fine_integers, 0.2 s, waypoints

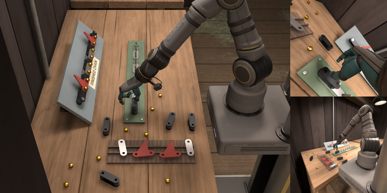R 481 -27 63, 2 -1 -100, 100 8 1, 21, tips 12 16 104, 13 63 105, 5 36 62. Base. Camera 439 958 984, -1 -74 -67, -100 2 0
48129,-2730,6306,21156,22969,27,2099,1221,1597,10425,1281,6284,10519,520,3628,6220,0,0,0

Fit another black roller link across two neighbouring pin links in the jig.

52438,917,6762,19509,24311,105,2231,1227,1478,10425,1279,6282,10517,520,3646,6176,-4,-2,1
